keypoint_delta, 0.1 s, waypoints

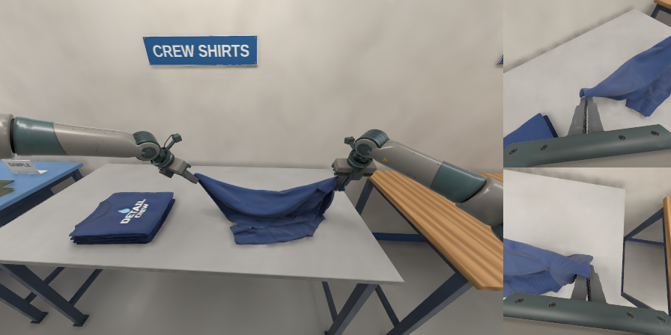R 368 435 575, 2 93 37, 100 0 -5, 4. L -248 411 597, 28 82 50, 88 -1 -48, 4. Base. Head 4 30. Camera 1431, 0 50 86, 100 0 0

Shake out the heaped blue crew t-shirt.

R507563542500496509491496511 L504544531502491512510491508 E500500
